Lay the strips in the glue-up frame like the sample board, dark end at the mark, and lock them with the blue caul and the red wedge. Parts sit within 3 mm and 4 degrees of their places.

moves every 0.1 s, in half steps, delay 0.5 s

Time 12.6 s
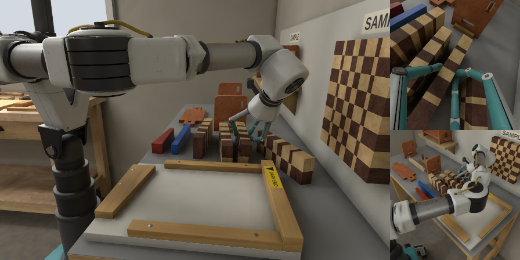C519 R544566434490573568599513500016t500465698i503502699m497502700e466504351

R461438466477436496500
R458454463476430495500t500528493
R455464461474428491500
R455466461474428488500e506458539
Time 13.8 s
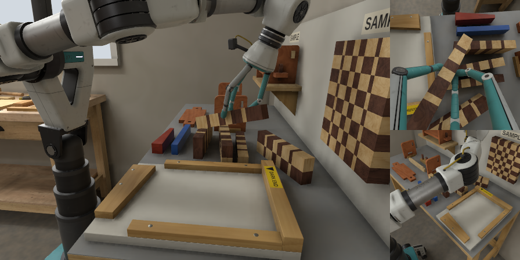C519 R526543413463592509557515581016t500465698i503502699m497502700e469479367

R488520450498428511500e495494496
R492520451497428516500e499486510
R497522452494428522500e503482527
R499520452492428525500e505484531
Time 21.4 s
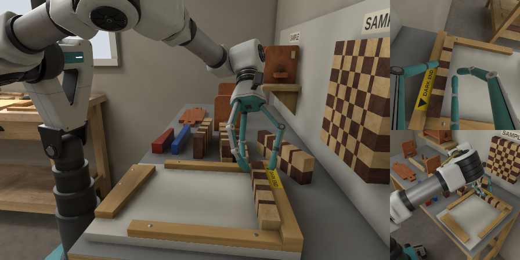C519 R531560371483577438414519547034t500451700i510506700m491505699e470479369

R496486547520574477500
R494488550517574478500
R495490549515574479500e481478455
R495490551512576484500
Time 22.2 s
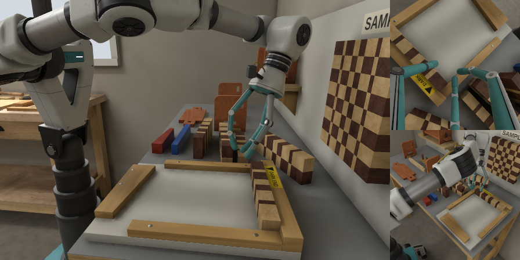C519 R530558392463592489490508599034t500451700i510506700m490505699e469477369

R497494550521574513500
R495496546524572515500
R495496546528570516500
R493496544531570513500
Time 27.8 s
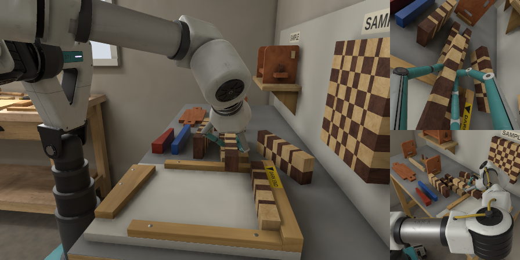C519 R529559393522568570597488481016t500466698i503503698m497503698e428484317

R496500425
R495498451
R496496478
R498496493497502500500
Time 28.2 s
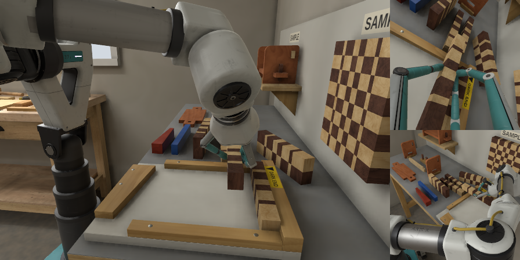C519 R528558373522570568597488480016t500466698i503503698m497503698e423486313

hold
hold
R497496503500500500500
R497498503
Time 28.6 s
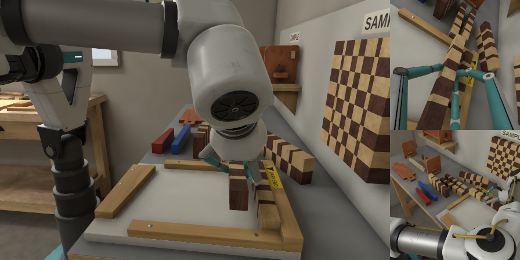C519 R527559362522571567597488481016t500466698i503503698m497503698e421488312

R496508505499500502500
R498520506
R498530506
R498530506499502502500
R498522509e504504501
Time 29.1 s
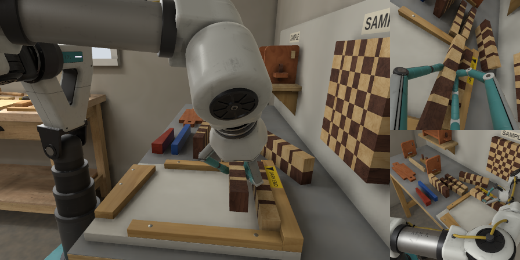C519 R527559361522571567597488480016t500466698i503503698m497503698e421488312

R498514514500500500500
R498512511504500498500
R499518504510500498500
R498520499513500498500m535479479
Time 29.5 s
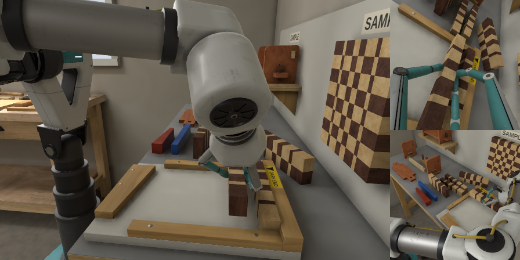C519 R527563362522572566597489480016t500466698i503503698m497503698e422490312

R498518499513500498500
R497510500508500499500
hold
hold
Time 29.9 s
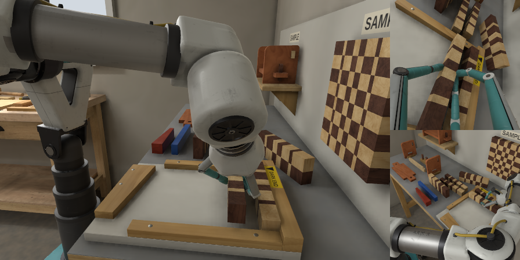C519 R527567363522571567597489480016t500466698i503503698m496503699e422491312

hold
Rt500485500i506502501m494503501
Rt500483501
Rt500481501
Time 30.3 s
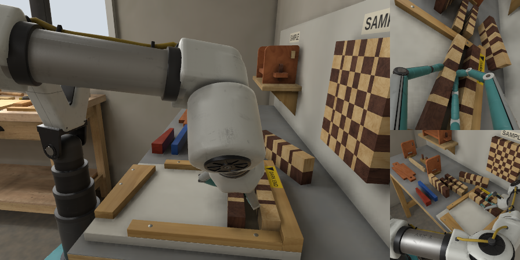C519 R527570362523566572597489479016t500466698i503503698m496503699e423495312

Rt500491501i503502501
Rt500501500
R499498502t500505500
hold
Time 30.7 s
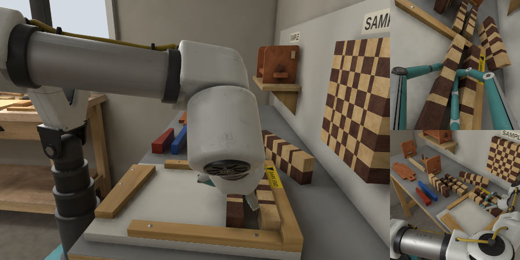C519 R527569362523566572597490479027t500454699i507503699m493504699e423495312

hold
hold
R499482507494484482500
R501468511489468464500
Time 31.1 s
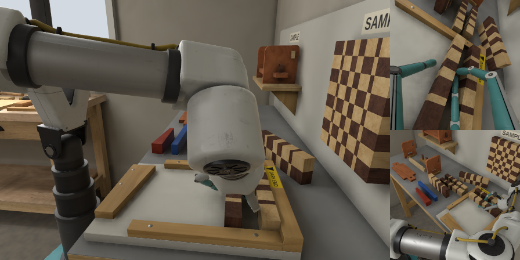C519 R527570362523566572597490479035t500449699i509505700m491506699e423495312

R501462517485456450500e498500499
R506468518485456450500e504504501
R519478514488468465500m500504501
R530490508m500501500
R537496500
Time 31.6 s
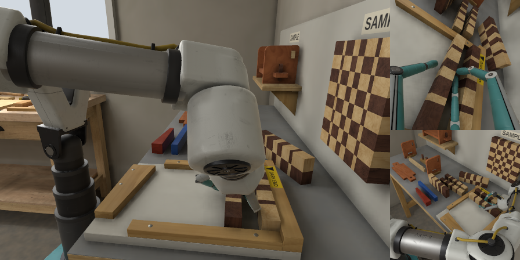C519 R527568363522566572597484484034t500450699i509505700m491505699e422495312

R538498499t500502501m500499500
R528498498501500498500
R518496500t500503501
Rt500502500
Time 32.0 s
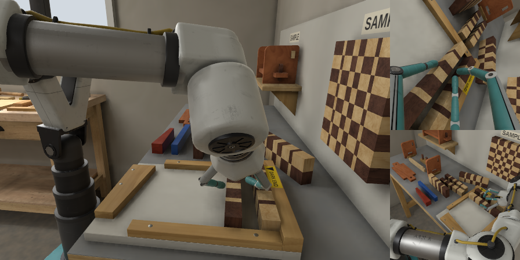C519 R530564365523566571591459509035t500450699i509505700m491507700e424495312

Rt500502499
Rt500503498
Rt500503498
Rt500504498
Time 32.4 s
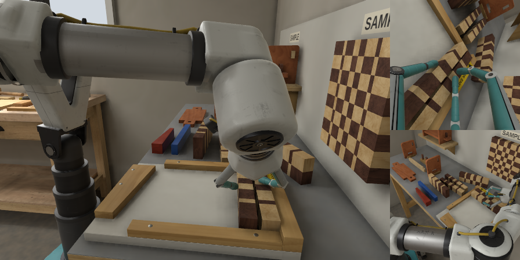C519 R536564364523566572590458510034t500451700i509505700m491506700e429496315

Rt500504499
R489498504t500505501
R482496506t500505502
R482486506t500504503
R489476506499500502500t500499503
R501464514t500496500e506480505
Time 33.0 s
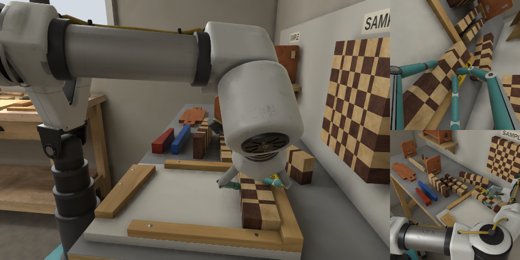C519 R536564364523566572590458510034t500451698i509505700m491506700e430497315

R514456530497500503500
R531460553495502506500t500498498
R548470573492504509500
R562482590491504511500e576480555
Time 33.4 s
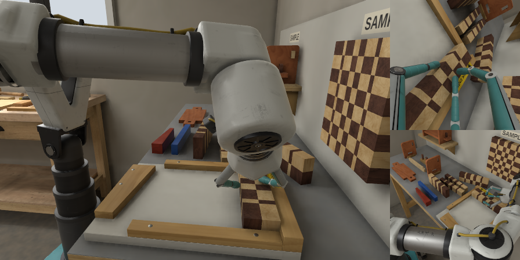C519 R534563365523566572590458510031t500455701i509505700m491506700e427496314

R568488599489504509500e583476566
R571490601489506509500e588480576
R571492601489506506500e584484580
R571490601488506505500e581488586
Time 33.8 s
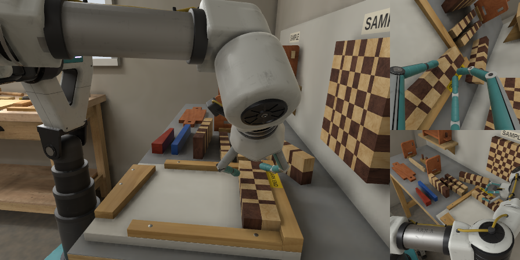C519 R538556370522568570591460510034t500451700i509505700m491506700e433491318

R570492600489506504500e575486591
R567492597489506504500
R560492589490506502500
R545492570492506501500
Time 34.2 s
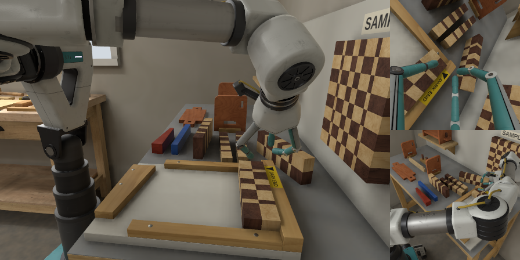C519 R550555387519573565594467510034t500451699i509505700m491506700e448486331

R529494546
R514496523
hold
hold
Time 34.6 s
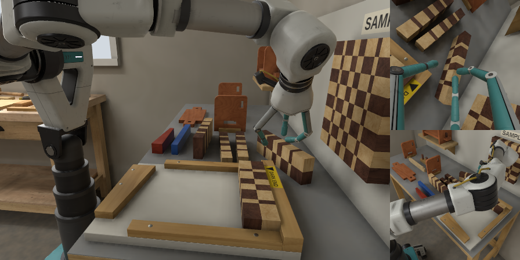C519 R563554404518578560595471509034t500451699i509505700m491506700e461484348

hold
hold
R497510503
R497524503
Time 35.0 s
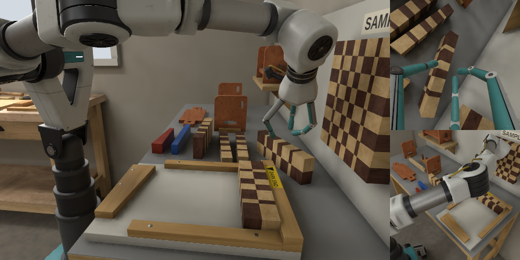C519 R569554411519580557596472508034t500451699i509505700m491506700e465484353

R496540505e503522500
R497546503500500497500e506524500
R497544503e503522500
R497532503
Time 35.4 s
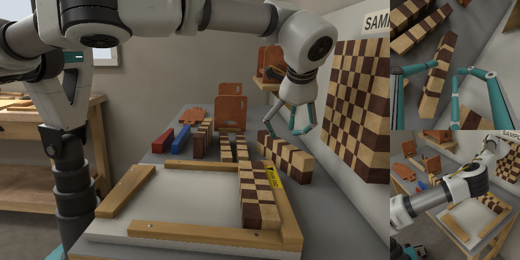C519 R569554411519580557595471508034t500451699i509505700m491506700e465484353

R496518502
hold
hold
hold
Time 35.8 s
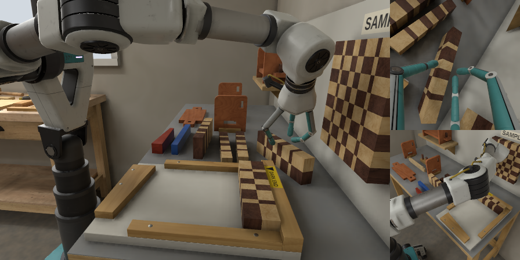C519 R569561411520580557595471508034t500451699i509505700m491506700e465488353

Rt500503500i497499500m503498500
Rt500505500i495498500m505497500
Rt500505500i495497500m505497500
Rt500505500i495497500m504497500
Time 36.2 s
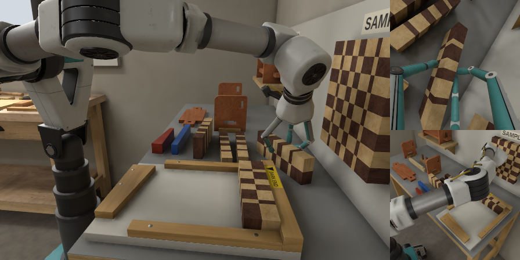C519 R569565411520580557595470508034t500451699i509505700m491506700e465489352

Rt500505500
Rt500505500
Rt500506499i491495496m510495496
Rt500517496i477487488m524487488
Rt500528493i465480479m535480479
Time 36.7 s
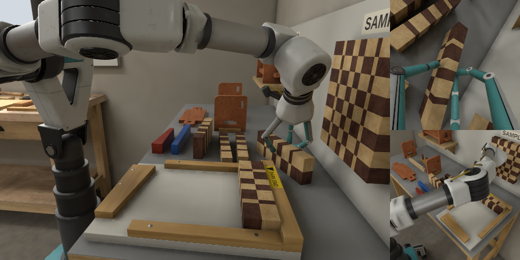C519 R569565411520580557595470508024t500456700i506503700m495503700e465489352

Rt500530492i462479476m538479476
Rt500530492i461479476m539479476
hold
hold
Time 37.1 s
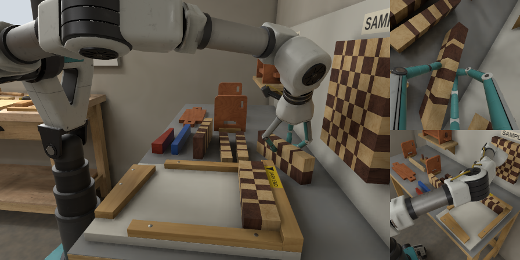C519 R569565411520580557595470508019t500461699i504501700m496501700e465489352

R497488503
R494480500
R484468488499504502500
R468462473499506502500
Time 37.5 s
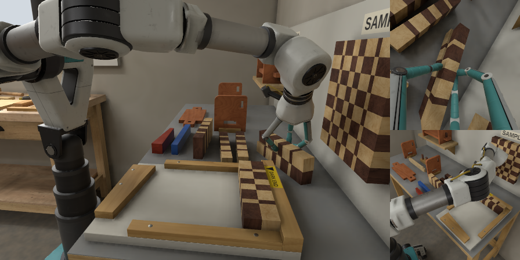C519 R569565411520580557595470508016t500464698i503501700m497501700e465489352

R451462453499510502500
R435468438496514502500e438456428
R427474429495516503500e428452427
R421478426495516503500e427454432
R419484425496516505500e418464432
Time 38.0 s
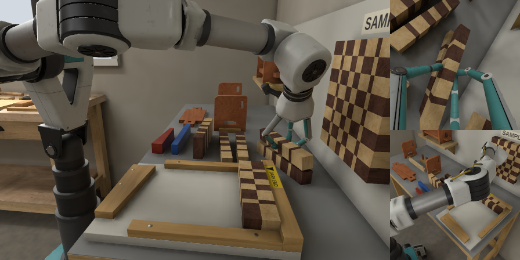C519 R567562410521580557595471507016t500464698i503501700m497501700e462485349

R418488421496516505500e417468437
R415488418496518505500
R413490417496518505500
R413494417496518505500
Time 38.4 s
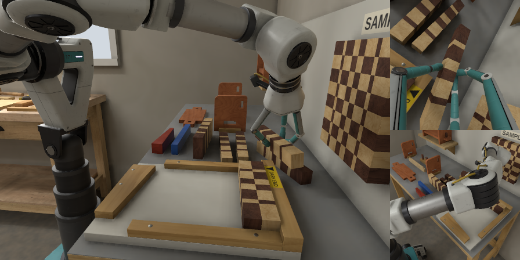C519 R557557398525581553596472499016t500464698i503501700m497501700e449476336

R415498418495518506500e405508442
R422506425495518506500
R430514434496516505500e421528453
R447518451497510503500e442536463
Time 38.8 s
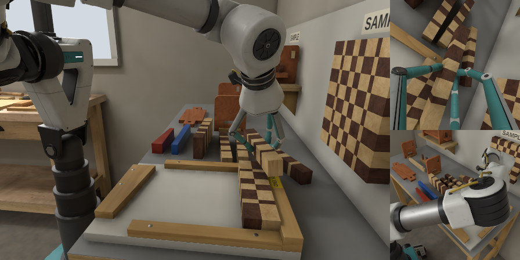C519 R542555383529583548596473489016t500464698i503501700m497501700e433470324

R465516470499506502500e460534473
R483508486e481522486
R494502498499502502500e494510495
hold
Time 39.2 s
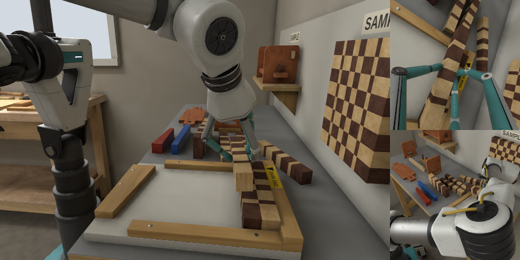C519 R527556368532585542594475478016t500464698i503501700m497501700e416472314

hold
hold
R497498503500496506500
R497500503499494510500
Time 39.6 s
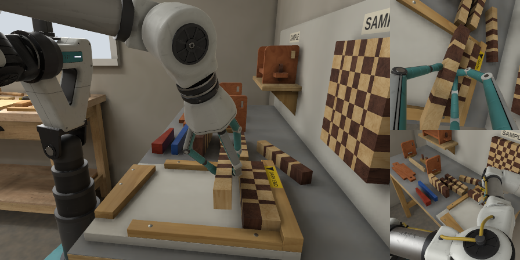C519 R522559362533585541594476475016t500464698i503501700m497501700e411476311

R499510504499494510500
R499520504
R496528505
R496530505
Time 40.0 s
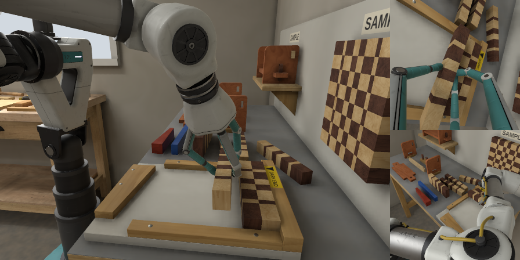C519 R522559362532586540594476475016t500464698i503501700m497501700e411476311

R498524509
R500516513
R499514510504500498500
R499516504510500498500
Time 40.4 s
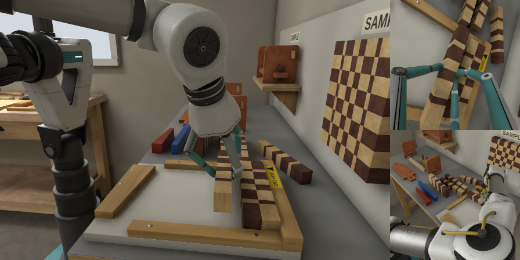C519 R521562362527587541596481478016t500464698i503501700m497501700e415477312

R497516497513502498500
R498516496513500498500
R497510497508500499500
hold
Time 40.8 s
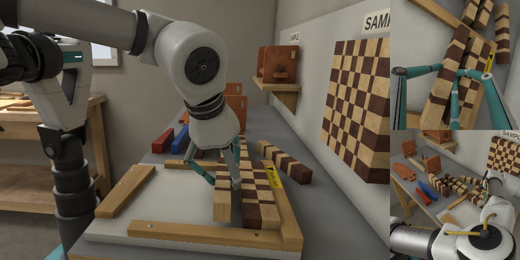C519 R521566363527587541596481478016t500464698i503501700m497501700e416478312

hold
hold
Rt500485500i506504500m494504500
Rt500483501
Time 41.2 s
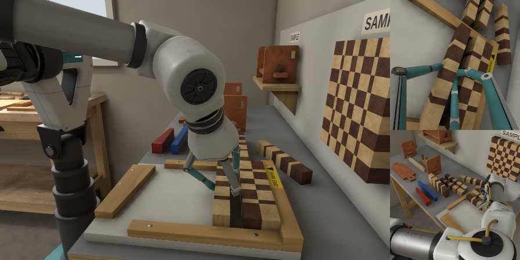C519 R521570363528584547595482476016t500464698i503501700m497501700e414483310

Rt500481501
Rt500493500
Rt500503500i501501500
Rt500506501
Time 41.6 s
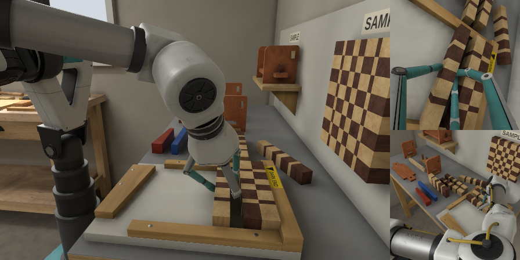C519 R521570363528583548595482476016t500464698i503501700m497501700e414483310

hold
hold
Rt500501500
hold
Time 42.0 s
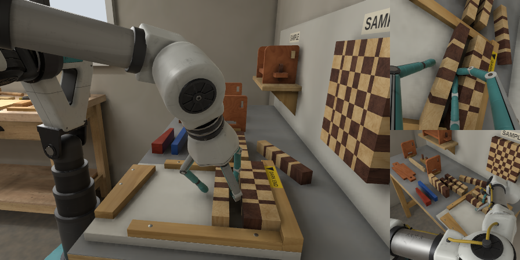C519 R521570363528583548595482476037t500445698i509505700m491505700e414483310

hold
R499480507495488488500e487496497
R499464510490476475500e475498492
R500460513486470467500e474500491
R502472513486470467500e478504492
R513486509490478478500e497508497
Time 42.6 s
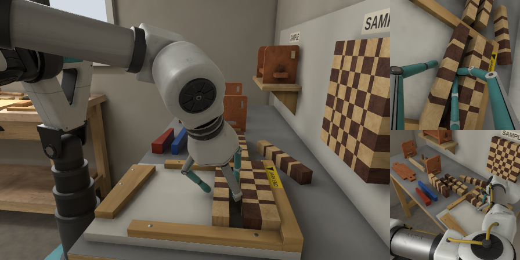C519 R521570363528583548595482476034t500451699i509505700m491505700e414483310

R526492504e517506504
R531496501
R531496501
R524498500
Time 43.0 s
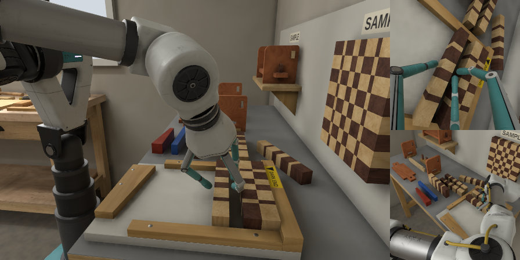C519 R521565364533582547594467491034t500451699i509505700m491505700e410482309

R516496500
hold
Rt500501501
R500498503t500502501
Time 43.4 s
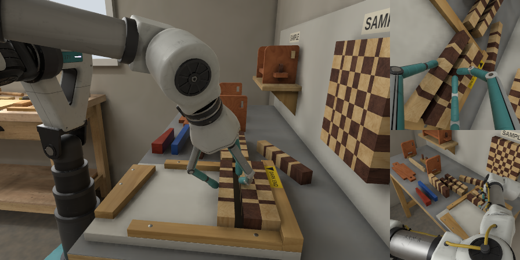C519 R526564364535581547592461499034t500451699i509505700m491505700e414483310

Rt500503500
Rt500504499
R497498503t500505499
R489498504t500505499
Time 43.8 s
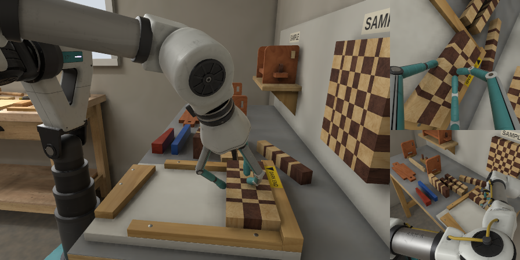C519 R529564364535581547592461499035t500450699i509505700m491505700e416483311

R482496506t500505499
R482486506
R486476507t500499500
R483464517503502500500t500496501
R473460535504502501500e477484496
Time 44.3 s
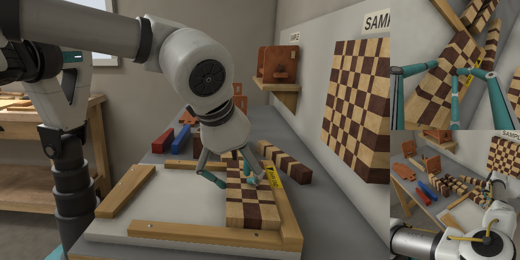C519 R529564364535581547592461499033t500452699i509505700m491505700e416483311

R457468558507504504500
R448478579509506505500t500499500
R440490594510508506500
R439494601512508508500e481490497
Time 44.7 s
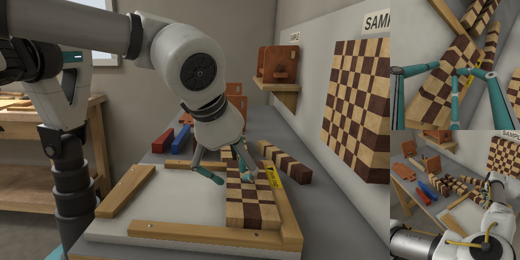C519 R526561365536581547592461498032t500453699i509505700m491505700e413482310

R442494603512508508500e493488502
R448496606513506509500e503484505
R456494610515506507500e513484509
R463496610515508507500e524478515
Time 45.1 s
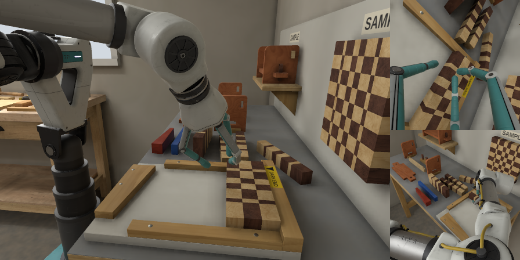C519 R518557377535579550593463493034t500451700i509505700m491505700e408479309

R473494614515508507500
R483496615516508509500
R496494615516508509500
R504496615516508509500e567502529
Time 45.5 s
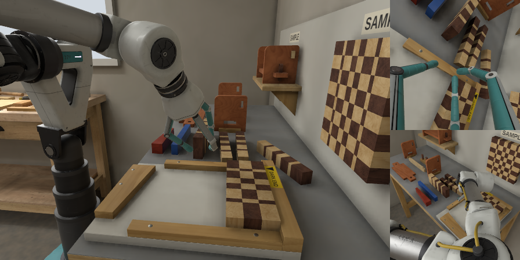C519 R508556396534577554594469485034t500451699i509505700m491505700e409475310

R515496614516508509500
R522496612516508509500
R530494606516508509500
R533494597515506507500e568514540
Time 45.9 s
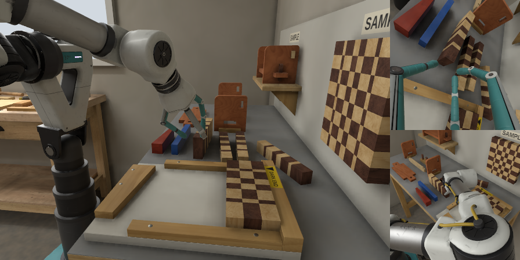C519 R505555417533573559594475478034t500451699i509505700m491505700e418470316

R525496575512504505500e552516532
R518496553509504502500e534514522
R508498528
hold
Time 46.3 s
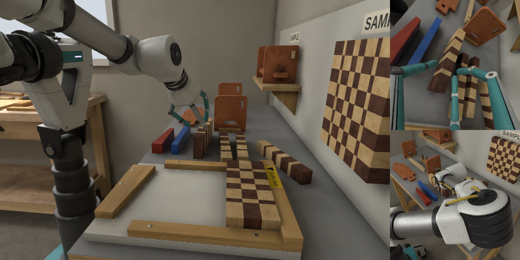C519 R509554437532569564594483471034t500451699i509505700m491505700e432471324

R499498504
hold
hold
R497512503
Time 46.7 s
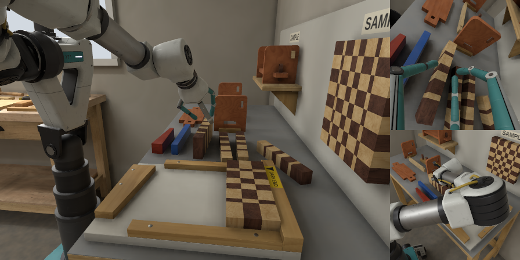C519 R514553447532567567594488468034t500451699i509505700m491505700e440473329

R497528503502498501500
R499544502
R499550502
R497546503
R497534503
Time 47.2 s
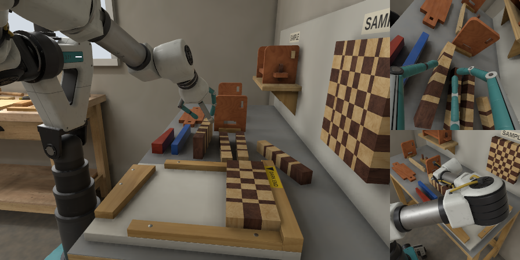C519 R514553448532566568594488468034t500451699i509505700m491505700e441473329

R497518503
hold
hold
hold
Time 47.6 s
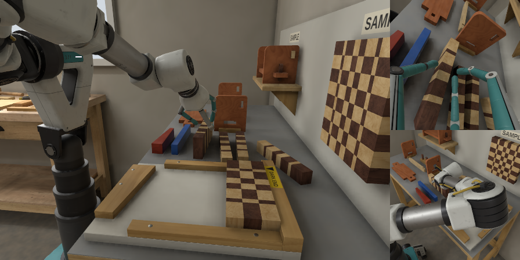C519 R514561447531566568594489469034t500451699i509505700m491505700e443481328

Rt500506500i498499500m501499500
Rt500511500
Rt500512500
Rt500512500m501500500
